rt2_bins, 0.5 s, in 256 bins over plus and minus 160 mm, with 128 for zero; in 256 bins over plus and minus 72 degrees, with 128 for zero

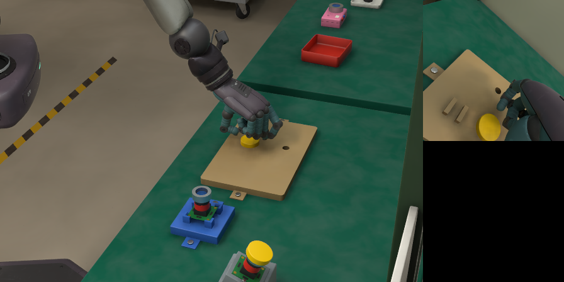R 582 -74 824, 0 0 -100, 92 -39 0, 29, tips 16 16 107, 16 77 107, 6 43 74, -10 40 66, -21 39 59. Camera 471 -1248 1577, 2 84 -54, 100 -5 -3

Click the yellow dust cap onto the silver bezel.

0 127 128 118 128 128 128 178 128 128 128 128 128 128 128 128 128 128 128 128 128 128 128
